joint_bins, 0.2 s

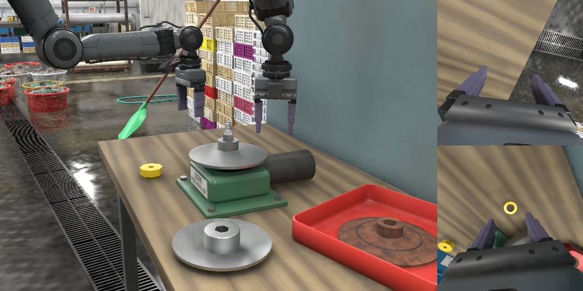R joints 81 7 -119 53 -60 10 -90, 578 -112 98, -1 0 -100, 77 -64 -1, 64. L joints 19 -1 4 78 -17 -97 14, 540 240 81, 0 0 -100, 0 100 0, 94. Torso joints 545. Camera -78 -931 380, 50 81 -30, 85 -52 0

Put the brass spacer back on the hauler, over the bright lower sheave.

117 118 122 105 135 134 121 173 128 128 128 128 128 128 128 255 128
